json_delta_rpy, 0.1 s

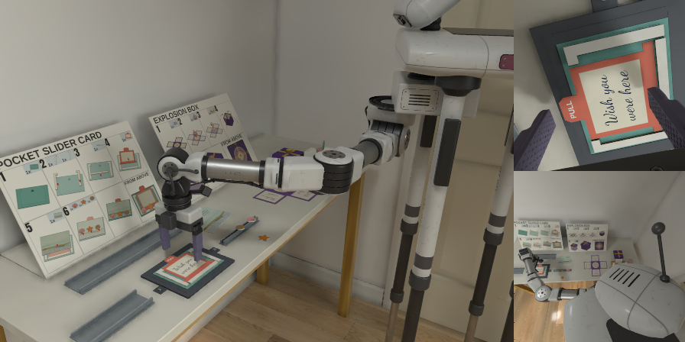R 729 414 843, -4 2 -100, -94 35 4, 92. Base. Camera 356 1325 1451, 19 -91 -38, -98 -21 1

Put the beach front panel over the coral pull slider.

{"arm": {"position": {"x": 0.7, "y": -20.5, "z": 6.0}, "rotation": {"roll": -0.1, "pitch": -0.3, "yaw": 0.9}, "grip": 1.00}}
